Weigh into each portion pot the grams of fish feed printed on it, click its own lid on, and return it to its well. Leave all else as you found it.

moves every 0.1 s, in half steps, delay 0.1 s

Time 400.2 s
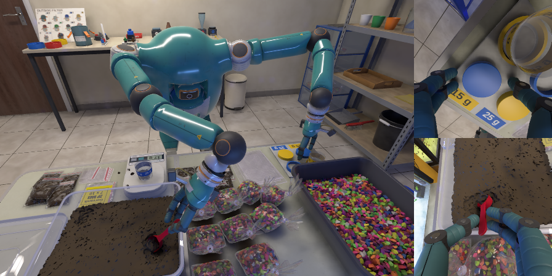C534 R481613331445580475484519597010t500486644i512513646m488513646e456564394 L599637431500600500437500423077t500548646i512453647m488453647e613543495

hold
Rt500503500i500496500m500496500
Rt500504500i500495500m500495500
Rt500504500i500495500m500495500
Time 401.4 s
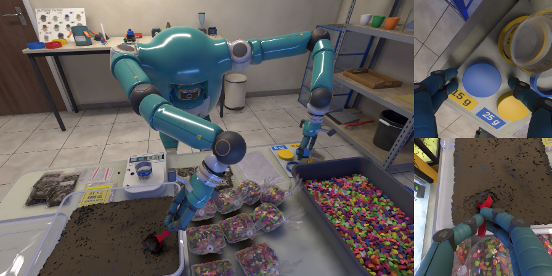C534 R481613331445580475484519597000t500494645i512503646m488506647e456564394 L599637431500600500437500423077t500548646i512453647m488453647e613543495

hold
Rt500520488
hold
hold
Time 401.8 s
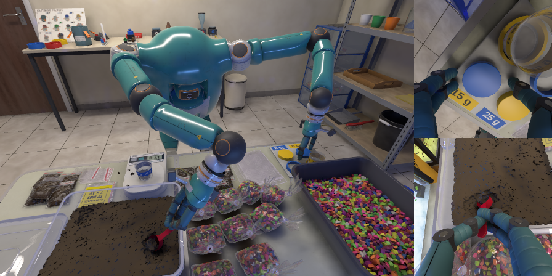C534 R481613331445580475484519597000t500496643i512500644m488505646e456564394 L599637431500600500437500423077t500548646i512453647m488453647e613543495

hold
hold
hold
hold
hold
hold
hold
hold
hold
hold
hold
Rm500480489
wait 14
Rt500519489m500479488
hold
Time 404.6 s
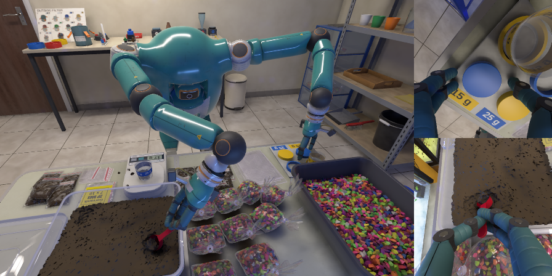C534 R481613331445580475484519597000t500496643i512500644m488505646e456564394 L599637431500600500437500423077t500548646i512453647m488453647e613543495

hold
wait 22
R500496500
R500490500
R500480500
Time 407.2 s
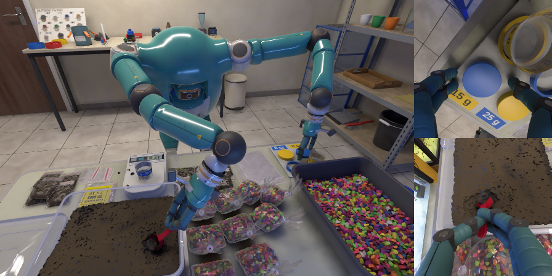C534 R481612331445580475484519597000t500496644i512500644m488505646e456564394 L599637431500600500437500423077t500548646i512453647m488453647e613543495

R498476501500502500500
R489476505500508500500
R481478512501512502500
R472484516500518500500
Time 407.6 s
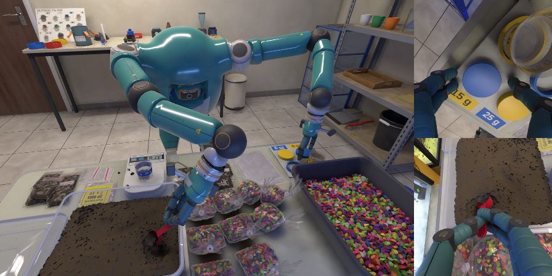C534 R480608331444580476486519597000t500496644i512500644m488505646e455561393 L599637431500600500437500423077t500548646i512453647m488453647e613543495

R468488521500522500500
R463490521500524500500e462482483
R468490521500522500500e465468484
R474490515500516500500e474472488
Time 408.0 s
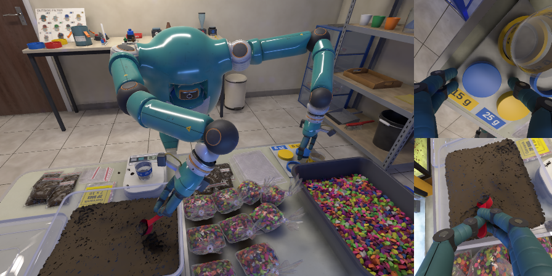C534 R474605335441580485501519598000t500496644i512500644m488505646e448560390 L599637431500600500437500423077t500548646i512453647m488453647e613543495

R483496511502510499500m500478487e483484493
R492498506502506499500e492492497
hold
hold
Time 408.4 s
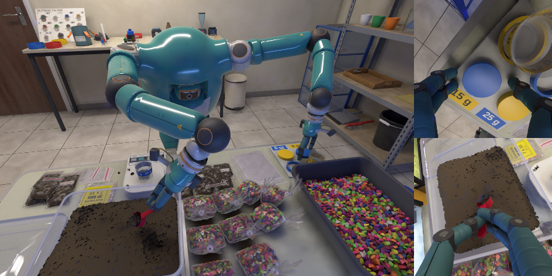C534 R470604338440580490509519598000t500496644i512500644m488504646e444556388 L599637431500600500437500423077t500548646i512453647m488453647e613543495

hold
hold
hold
R496502502498506501500t500518490
R489502505494512501500
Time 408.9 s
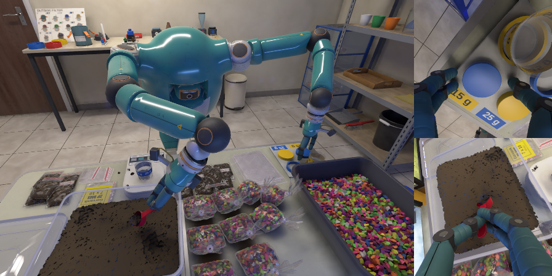C534 R470604338440580491510519598000t500496644i512500644m488504646e444556388 L599637431500600500437500423077t500548646i512453647m488453647e613543495

R482504509488520499500e472492494
R474506511484526499500e469486491
R470506513481532498500e464488491
R468508516481536498500e462490492
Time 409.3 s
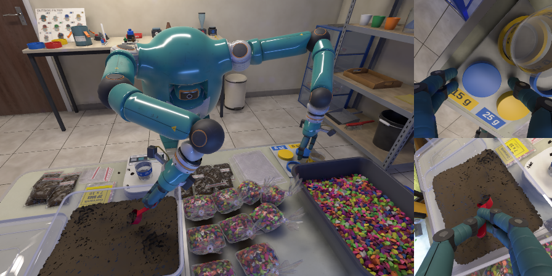C534 R465605340439579493525528593000t500496644i512500644m488504645e440555387 L599637431500600500437500423077t500548646i512453647m488453647e613543495

R468508516481536498500e462494492
R470506515481534498500e462488495
R471512514484528499500e470484495
R476514510488522499500e477484498
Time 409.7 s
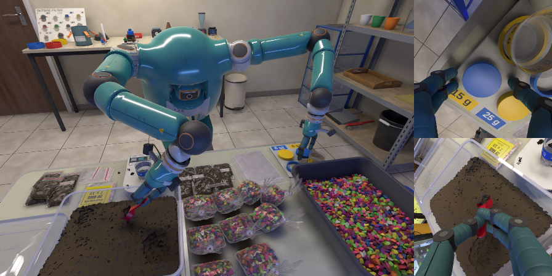C534 R458607344439579497548540578000t500496644i512500644m488504645e431553385 L599637431500600500437500423077t500548646i512453647m488453647e613543495

R481516507494514501500e488490499
R485520505e495496498
R488524504501502502500e497502499
R490524503502500504500e504502500
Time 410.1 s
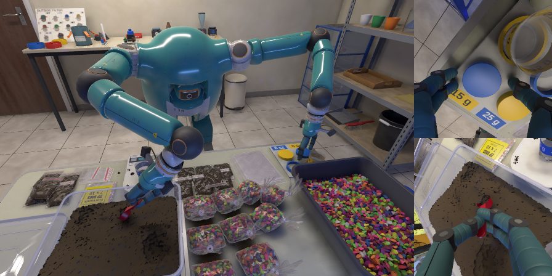C534 R454611345438579499554543572000t500496644i512500644m488504645e428550385 L599637431500600500437500423077t500548646i512453647m488453647e613543495

R495524503501500506500e513508500
R496522502503500510500e521510503
R498522501503500514500e531516504
R500520500504500516500e541518506
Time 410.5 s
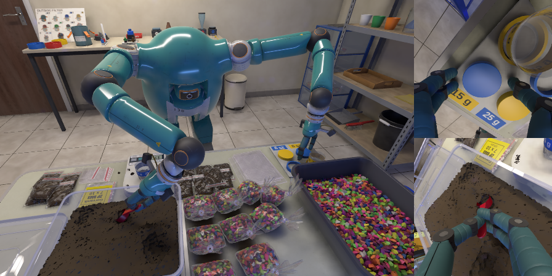C534 R453616346434575501552545573000t500496644i512500644m488504645e430552385 L599637431500600500437500423077t500548646i512453647m488453647e613543495

R500520500504500518500e543522510
R502518499504500516500e544518512
R503514501504500512500e538512510
R503508501502498508500
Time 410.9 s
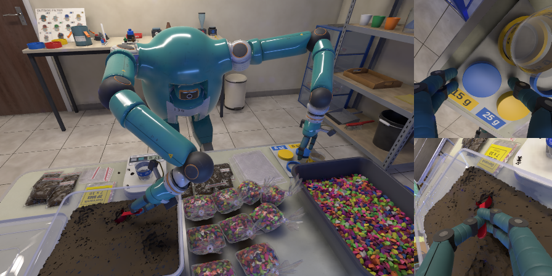C534 R453619346426567502547549574000t500496644i512500644m488504646e440556387 L599637431500600500437500423077t500548646i512453647m488453647e613543495

R500504500
hold
hold
hold
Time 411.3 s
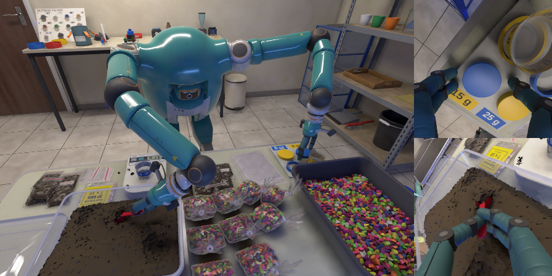C534 R453620346424564502544550574000t500496644i512500644m488504646e443557388 L599637431500600500437500423077t500548646i512453647m488453647e613543495

hold
hold
hold
Rt500510495i500493496m500488494
Rt500499500i500499500m500499500
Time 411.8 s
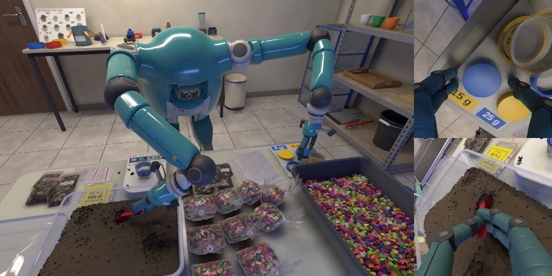C534 R453620346424565502544550574000t500496644i512500644m488504646e442557388 L599637431500600500437500423077t500548646i512453647m488453647e613543495

Rt500498500i500501500m500501500
Rt500498500i500502500m500503500
Rt500497499i500504499m500503499
Rt500492500i500510500m500508499
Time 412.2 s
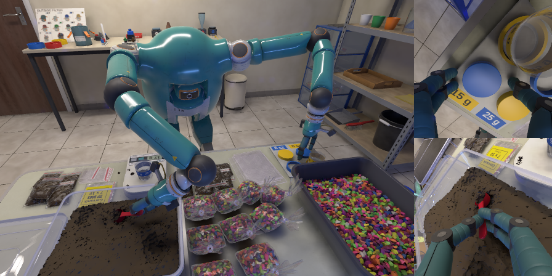C534 R453620346424565502544550574000t500493644i512501645m488507646e442557388 L599637431500600500437500423077t500548646i512453647m488453647e613543495

Rt500488501i500516502m500514500
Rt500489502m500512501
Rt500493501i500510502m500507501
hold
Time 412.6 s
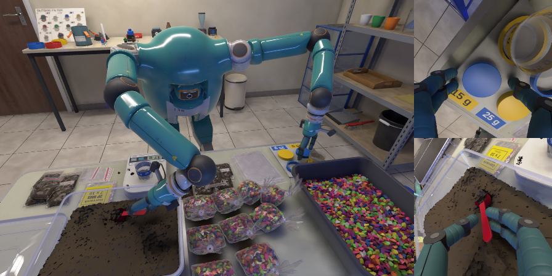C534 R453620346424565502544550574016t500483645i512514646m488518646e442557388 L599637431500600500437500423077t500548646i512453647m488453647e613543495

Rt500498500
Ri500502500
hold
hold
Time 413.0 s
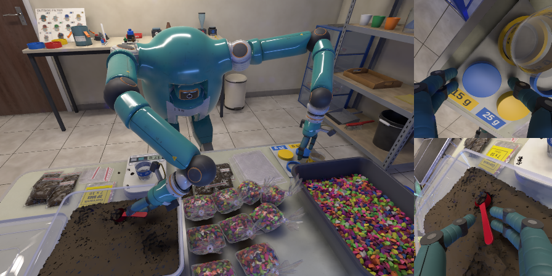C534 R453620346424565502544550574023t500479645i512519646m488520646e442557388 L599637431500600500437500423077t500548646i512453647m488453647e613543495

R502498499
R506492499500500496500
R513484500500496491500
R518476500500494487500
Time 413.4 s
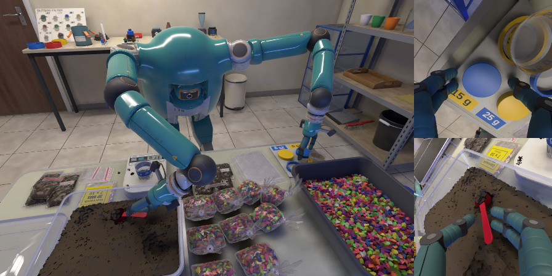C534 R454619346424565502545549574024t500479645i512520646m488520646e442556388 L599637431500600500437500423077t500548646i512453647m488453647e613543495

R518472500499492480500
R510468497500488473500
R496470497501486466500
R484472499500484460500e400446492
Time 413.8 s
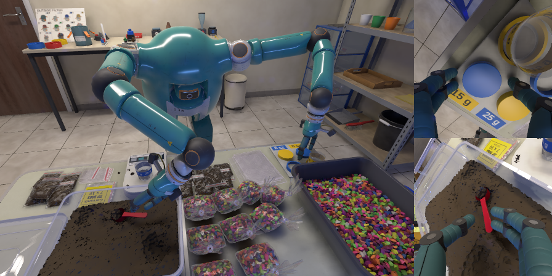C534 R457614345434575497546543577024t500479645i512520646m488520646e435549386 L599637431500600500437500423077t500548646i512453647m488453647e613543495

R475474499500480455500
R472474498501480453500
R472480498501480453500
R471492501501480453500
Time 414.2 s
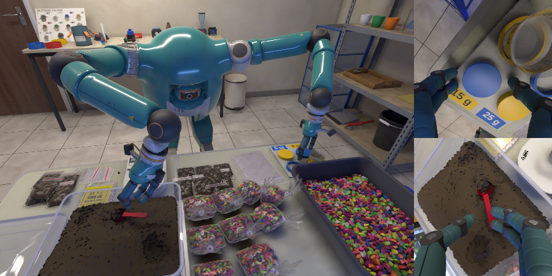C534 R453609345462592490546528584024t500479645i512520646m488520646e411539387 L599637431500600500437500423077t500548646i512453647m488453647e613543495

R474502502501480453500
R476514501500478455500
R476520501500478455500
R477524503501480453500e415518540
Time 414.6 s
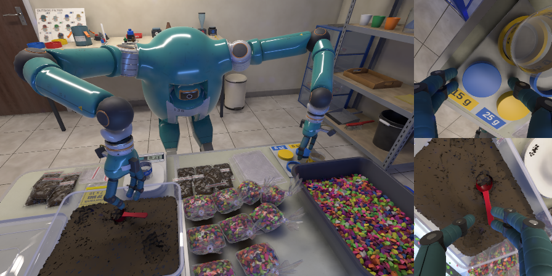C534 R449609345497599487540513591024t500479645i512520646m488520646e388540393 L599637431500600500437500423077t500548646i512453647m488453647e613543495

R479524502502480454500e425516542
R480524501500480455500
R482522500499484462500
R487516500500488473500
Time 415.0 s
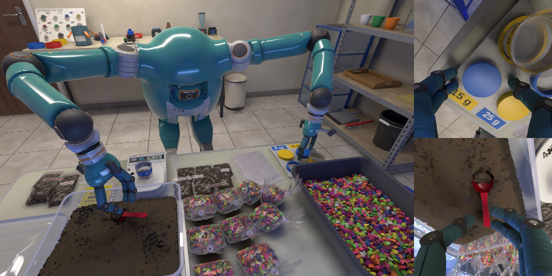C534 R445614346532594490528501596024t500479645i512520646m488520646e372544401 L599637431500600500437500423077t500548646i512453647m488453647e613543495

R494508501499494485500
hold
hold
hold
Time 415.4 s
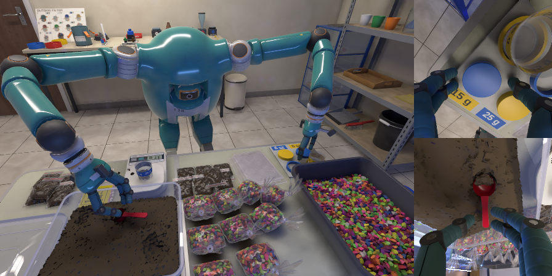C534 R444616346545589491523498597024t500479645i512520646m488520646e367547404 L599637431500600500437500423077t500548646i512453647m488453647e613543495

hold
hold
hold
R504504498504498504500
R508508498508496507500t500504499i500498499m500497499
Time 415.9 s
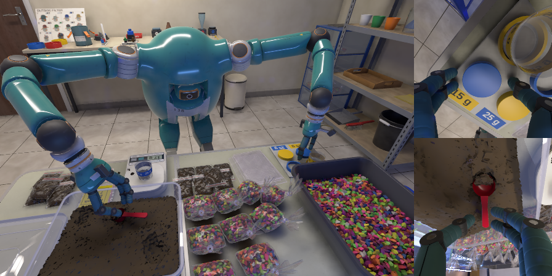C534 R444616346545589492523498597024t500479645i512520646m488520646e367547404 L599637431500600500437500423077t500548646i512453647m488453647e613543495

R516516496513496513500t500502500i500498500m500498500
R521520496518494518500t500504499i500497499m500497499
R521522498518494518500t500508497i500494498m500494498
R517522498514496515500t500501500i500499500m500499500
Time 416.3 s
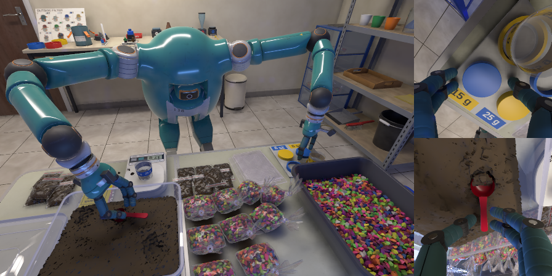C534 R447619346537593501520491598019t500481645i512518646m488518646e375549398 L599637431500600500437500423077t500548646i512453647m488453647e613543495

R511520499509498509500t500497501i500501501m500502501
R507516501504498504500t500495502
R503512501501500502500i500502501m500502501
R503508501
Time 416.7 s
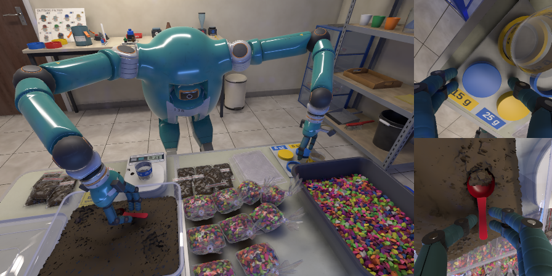C534 R449624346530595509518485597018t500482645i512517646m488517646e382551394 L599637431500600500437500423077t500548646i512453647m488453647e613543495

hold
hold
hold
hold
hold
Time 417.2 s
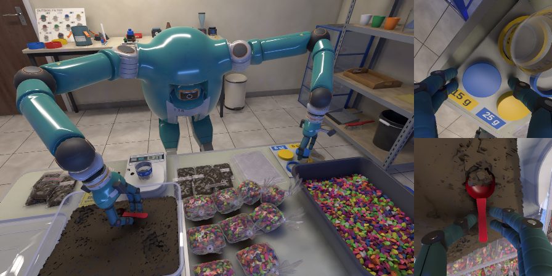C534 R450625346529595509518485597020t500481645i512518646m488518647e382551394 L599637431500600500437500423077t500548646i512453647m488453647e613543495

hold
hold
hold
hold
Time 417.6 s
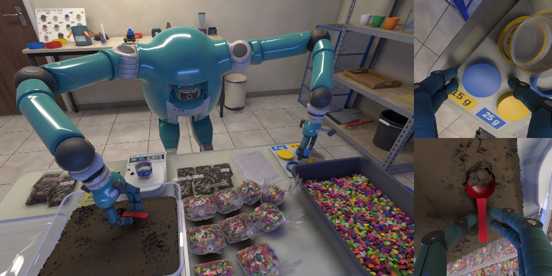C534 R450625346529595509518485597020t500481645i512518646m488518647e382551394 L599637431500600500437500423077t500548646i512453647m488453647e613543495

hold
Rt500504500i500495500m500495500
hold
Rt500504500m500495500
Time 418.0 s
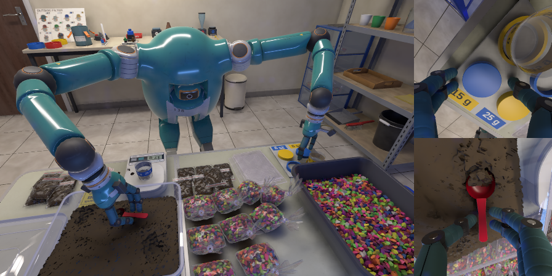C534 R450625346529595509518485597017t500483645i512516647m488516647e382551394 L599637431500600500437500423077t500548646i512453647m488453647e613543495

Rt500504500i500495500m500495500
Rt500499500i500498500m500499500
Rt500508497i500494498m500494498
Rt500518492i500487494m500487494
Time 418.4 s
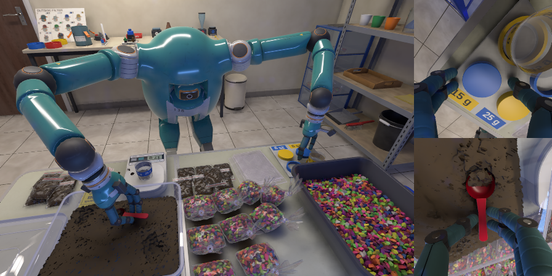C534 R450625346529595509518485597013t500484646i512513647m488513647e382551394 L599637431500600500437500423077t500548646i512453647m488453647e613543495

Rt500526486i500481491m500480491
Ri500481491m500481491
Rt500524487i500480491m500480491
hold
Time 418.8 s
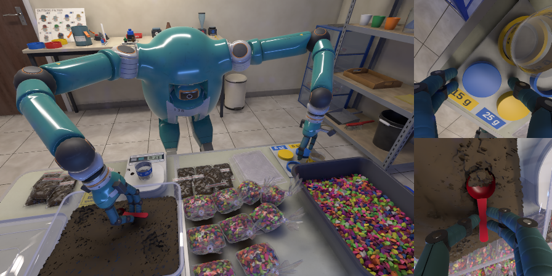C534 R450625346529595509518485597008t500487644i512512646m488513646e382551394 L599637431500600500437500423077t500548646i512453647m488453647e613543495

hold
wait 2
R500496500 Lt500493500i500506500m500506500
R500490500 Lt500488500i500512500m500512500
R500482500498500496500
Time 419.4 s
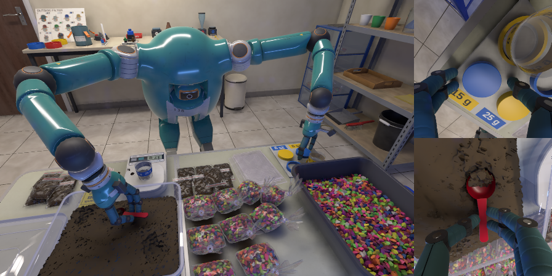C534 R450624346529595509518485597008t500487644i512512646m488512646e382551394 L599637431500600500437500423072t500545646i512455647m488456647e613543495

R498474501494502492500 Lt500498500i500502500m500502500
R496464502488502486500e464478522 Lt500489498i500509499m500509499
R495458498486504480500 Lt500478495i500516497m500517497
R501456484484506472500 Lt500471491i500523495m500523495
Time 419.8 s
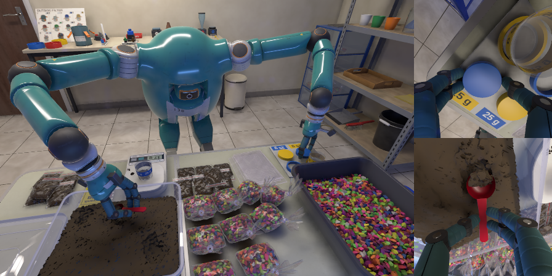C534 R449618346537593503519490598008t500487644i512512646m488512646e378549397 L599637431500600500437500423055t500536645i512464647m488464647e613543495

R510460466482510464500 Lt500475492i500520495m500521495
R523462439481514458500 Lt500476494i500520496m500521496
R532466417481516453500 Lt500480495i500518497m500519497
R538472405483516453500 Lt500482496i500516497m500517497
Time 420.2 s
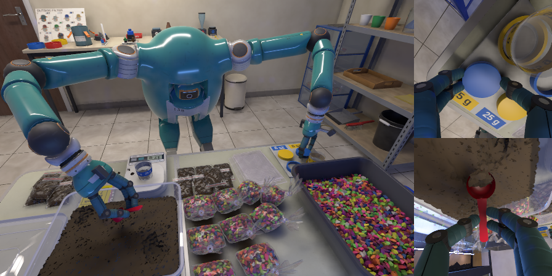C534 R453609336560579487525496597008t500487644i512512646m488512646e371549401 L599637431500600500437500423052t500534645i512465646m488464647e613543495

R537474408486516453500e523544484 Lt500483496i500515497m500516497
R527480428488514463500e521540485 Lt500484496i500514497m500515497
R518490451490510476500e514540493 Lt500484497i500513498
R509524478e510548497 Lt500485497m500514498
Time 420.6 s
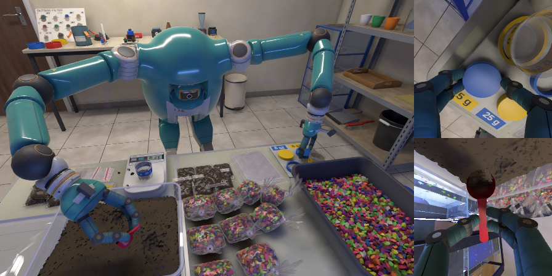C534 R460603318578557474534497594008t500487644i512512646m488512646e375558398 L599637431500600500437500423053t500535645i512465646m488465647e613543495

R502552495498502496500e505554502
R493564504e499550507
R485556505e495542512 Li500512498m500513498
R486546507e495534512
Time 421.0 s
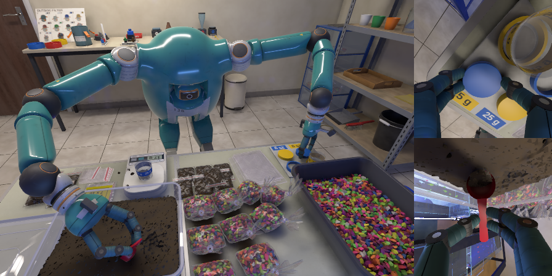C534 R460613317580554472535497594008t500487644i512512646m488512646e376568398 L599637431500600500437500423053t500535645i512465646m488465647e613543495

R487538506e496526509
R491530504t500523488i500480490m500479490
R491524504501500502500
R489514505504500507500
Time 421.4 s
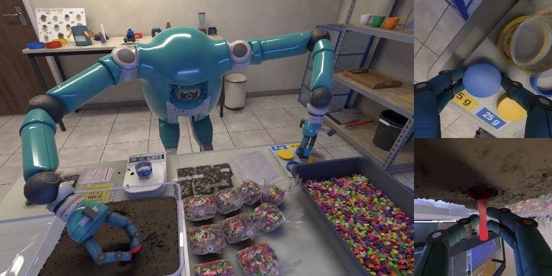C534 R458620318580554472535497594008t500487644i512512646m488512646e376574400 L599637431500600500437500423053t500535645i512465646m488465647e613543495

R485508505506500513500
R483504506507500514500
R479506508506500517500
R479506508506500517500
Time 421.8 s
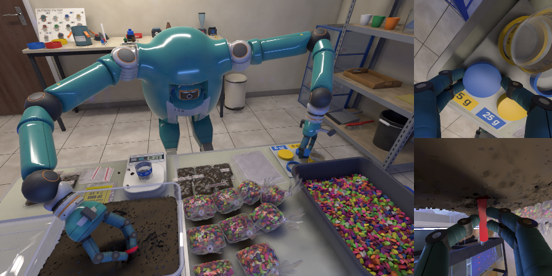C534 R455622319575561474536496593008t500487644i512512646m488512646e375572400 L599637431500600500437500423053t500535645i512465646m488465647e613543495

R484504508508500516500
R493496504511500521500
R500486500513500530500
R505472497514500533500
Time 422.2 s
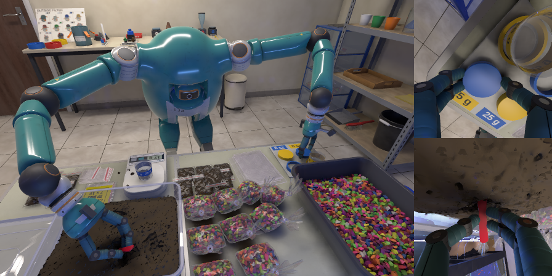C534 R452623321565573479536496593008t500487644i512512646m488512646e376567398 L599637431500600500437500423053t500535645i512465646m488465647e613543495

R507460496514500533500
R513452494513500531500e556448470
R516444492513500531500e563454473
R519444493511500526500e562462476
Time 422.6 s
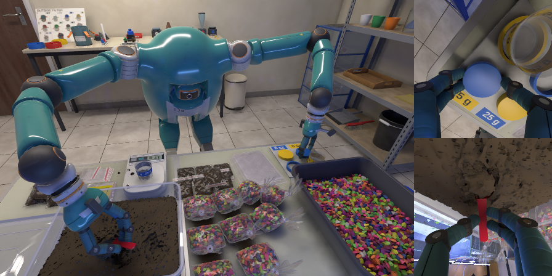C534 R453614320545588487537495593008t500487644i512512646m488512646e385557392 L599637431500600500437500423053t500535645i512465646m488465647e613543495

R518454496509500518500e552468483
R512464496505500511500e535480489
R505476497e514492497
Re503494501
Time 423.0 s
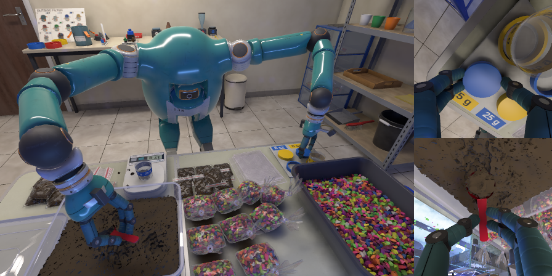C534 R455605319534594492538495592008t500487644i512512646m488512646e396551388 L599637431500600500437500423053t500535645i512465646m488465647e613543495

R500496500
hold
hold
hold
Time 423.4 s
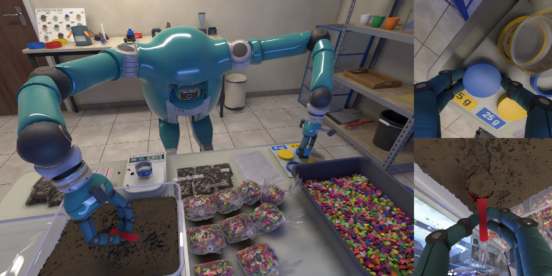C534 R455604319534594492538495593008t500487644i512512646m488512646e396550388 L599637431500600500437500423053t500535645i512465646m488465647e613543495

hold
hold
Re498512501
Re499528498
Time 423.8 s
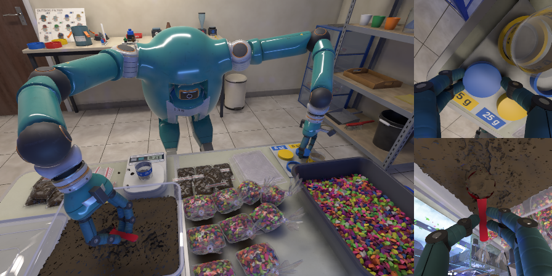C534 R455604319534594492538495593008t500487644i512512646m488512646e396550388 L599637431500600500437500423053t500535645i512465646m488465647e613543495

Re500536500
Re504534498
R499498498e504532500
Re505536502
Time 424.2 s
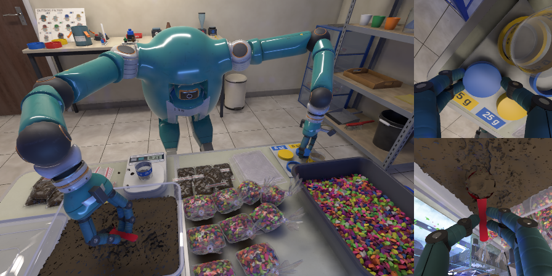C534 R455604319534594492537495593008t500487644i512512646m488512646e396556388 L599637431500600500437500423053t500535645i512465646m488465647e613543495

R500500500500502500500e505534502
Re507532501
R500500500e512532501
Re514532502
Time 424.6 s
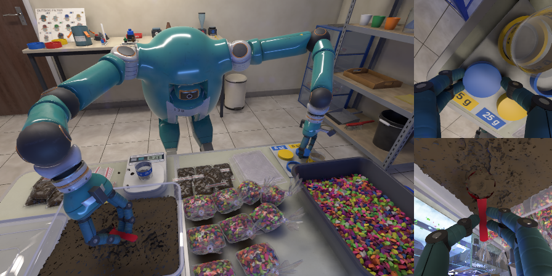C534 R455604319534594491538494592008t500487644i512512646m488512646e397564388 L599637431500600500437500423053t500535645i512465646m488465647e613543495

Re516532501
R498502501e518532500
Re517530503
R501498515 L500494500
